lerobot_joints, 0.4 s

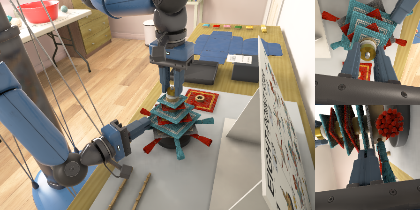R joints 14 8 39 100 -79 135, 469 -93 79, 49 87 0, 0 0 -100, 3. L joints -30 30 70 0 -100 109, 540 -53 181, 0 0 -100, -98 20 0, 27. Torso joints 816. Base. Camera 665 -502 473, -28 75 -59, 95 31 -6
{"right_j1.pos": 14.4, "right_j2.pos": 7.6, "right_j3.pos": 38.9, "right_j4.pos": 100.3, "right_j5.pos": -79.2, "right_j6.pos": 135.3, "right_grip.pos": 3, "left_j1.pos": -30.3, "left_j2.pos": 29.8, "left_j3.pos": 70.5, "left_j4.pos": 0.0, "left_j5.pos": -100.2, "left_j6.pos": 108.9, "left_grip.pos": 28, "t1.pos": 815.9, "forward.pos": 0.0, "left.pos": 0.0, "turn_left.pos": 0.0}

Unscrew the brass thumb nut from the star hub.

{"right_j1.pos": 14.4, "right_j2.pos": 7.3, "right_j3.pos": 39.4, "right_j4.pos": 100.4, "right_j5.pos": -79.2, "right_j6.pos": 135.4, "right_grip.pos": 0, "left_j1.pos": -30.3, "left_j2.pos": 29.6, "left_j3.pos": 71.8, "left_j4.pos": -0.1, "left_j5.pos": -101.2, "left_j6.pos": 160.2, "left_grip.pos": 0, "t1.pos": 816.1, "forward.pos": 0.1, "left.pos": 0.1, "turn_left.pos": 0.0}
